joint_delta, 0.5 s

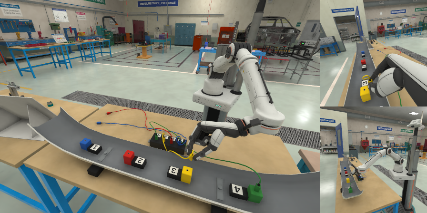R joints -35 54 66 -90 94 143, 787 215 138, 67 -19 -72, -15 -98 12, 0, tips 22 52 176, 24 81 178, 9 64 89, -14 61 79, -31 60 72. Torso joints 564. Base. Camera 1200 372 580, -68 -55 -48, -63 77 2

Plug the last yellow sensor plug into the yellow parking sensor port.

R500498505504490508500t504508498i500494498m500500499r499500500l501500500 B500500500
